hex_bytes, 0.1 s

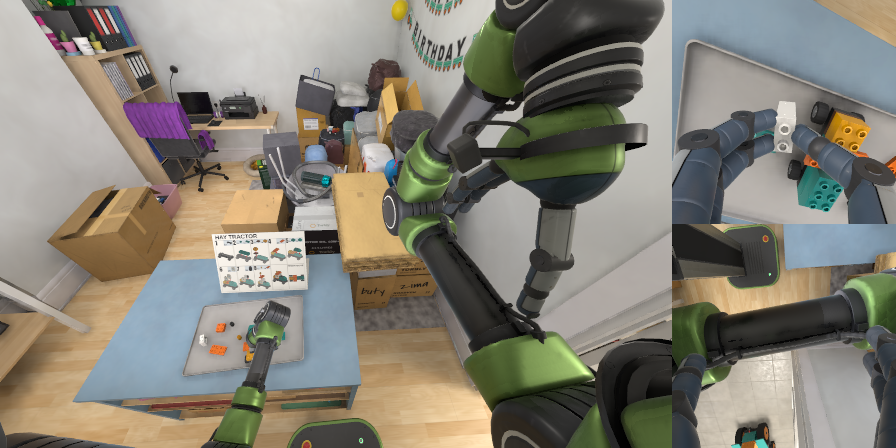R 180 202 174, 0 100 0, -8 0 100, 126, tips 0 -75 146, 12 74 147, -12 74 147. L -255 920 278, 0 100 1, -93 0 -37, 10, tips 0 14 144, 12 -13 146, -12 -13 146. Base. Camera 1794, 0 70 72, 100 0 0

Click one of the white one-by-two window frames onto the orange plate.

7FD7FC8008008008000008008008008008008008008008007839007B68097FF8A1FFF800800800800800800800800800800800800
